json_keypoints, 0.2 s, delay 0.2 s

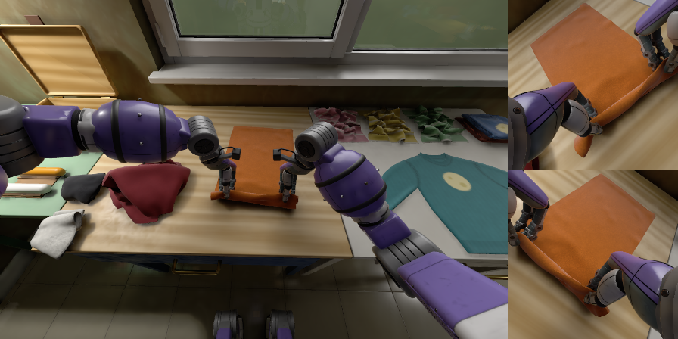R 424 -94 820, -52 9 -85, 86 7 -51, 3, tips 16 33 126, 22 51 126, 4 52 126, -13 47 122. L 436 82 819, -53 1 -85, -83 22 52, 4, tips 16 -33 126, 22 -53 126, 4 -52 125, -12 -47 122. Base. Head 0 53. Camera 165 0 1293, 61 0 -79, 0 -100 0
{"right": {"points": [486.2, -104.9, 922.5, 414.0, -95.2, 826.4, 434.1, -93.6, 814.4], "thumb": [15.8, 32.7, 125.9], "index": [21.8, 50.7, 125.8], "middle": [3.9, 51.7, 125.7], "ring": [-12.8, 47.2, 122.0]}, "left": {"points": [499.5, 81.1, 920.9, 426.1, 84.7, 825.3, 446.3, 79.3, 812.7], "thumb": [15.6, -32.7, 126.3], "index": [21.6, -52.7, 126.0], "middle": [4.2, -51.5, 125.4], "ring": [-12.5, -47.0, 121.6]}, "base": [0.0, 0.0, 0.000], "head": [0.000, 0.919]}

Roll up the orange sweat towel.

{"right": {"points": [518.5, -105.7, 906.2, 430.0, -98.0, 824.9, 444.7, -96.4, 811.5], "thumb": [16.7, 51.4, 119.8], "index": [20.2, 41.6, 121.6], "middle": [4.3, 47.4, 123.7], "ring": [-12.7, 48.0, 121.9]}, "left": {"points": [532.7, 75.3, 904.3, 443.7, 84.2, 823.5, 457.9, 80.0, 810.0], "thumb": [16.2, -52.8, 120.2], "index": [20.5, -43.9, 122.6], "middle": [4.1, -48.1, 123.7], "ring": [-12.5, -47.1, 121.4]}, "base": [0.0, 0.2, 0.000]}
